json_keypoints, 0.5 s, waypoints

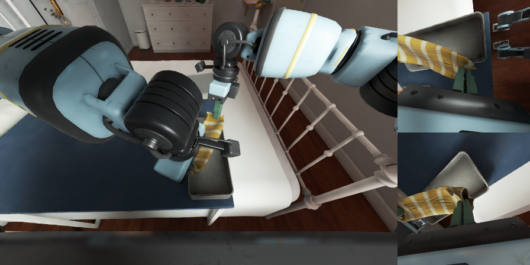R 539 -62 918, -16 7 -98, 89 -41 -17, 3. L 358 24 919, 15 -6 -99, -90 40 -16, 4. Base. Head 0 52. Camera 212 0 1232, 62 0 -78, 0 -100 0
{"right": {"points": [558.6, -70.1, 1035.7, 529.2, -56.8, 919.6, 549.7, -66.2, 915.6]}, "left": {"points": [339.9, 31.6, 1037.4, 347.6, 29.1, 917.1, 369.0, 19.6, 921.0]}, "base": [0.0, 0.0, 0.000], "head": [0.000, 0.899]}

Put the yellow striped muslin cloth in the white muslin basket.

{"right": {"points": [562.6, -59.6, 1034.5, 531.2, -48.9, 918.5, 554.3, -57.0, 914.2]}, "left": {"points": [334.6, 19.9, 1035.3, 342.5, 18.0, 914.9, 366.3, 10.1, 919.3]}, "base": [0.0, 0.1, 0.000]}
